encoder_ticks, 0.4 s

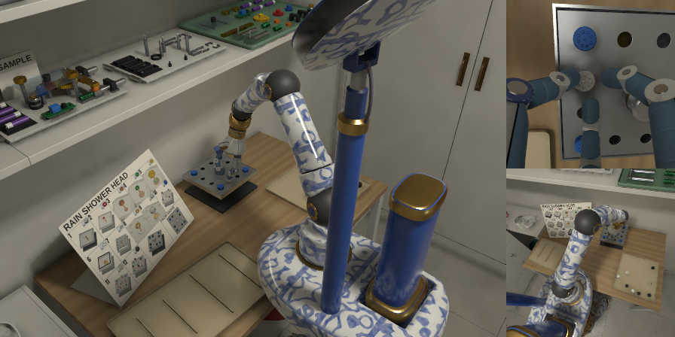R joints 20 38 -2 94 23 51 -10, 546 -118 128, 9 27 -96, 89 -45 -4, 25, tips 0 -20 147, 17 10 147, -20 11 147. Torso joints 578. Base. Camera -408 829 1118, 53 -61 -59, -76 -65 -2
2276,2481,2021,3122,2311,2629,1935,25,0,-20,147,17,10,147,-20,11,147,578,0,0,2048

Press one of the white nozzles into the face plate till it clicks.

2152,2477,1941,3125,2198,2603,2069,8,0,-10,147,9,5,147,-12,7,147,578,0,0,2048
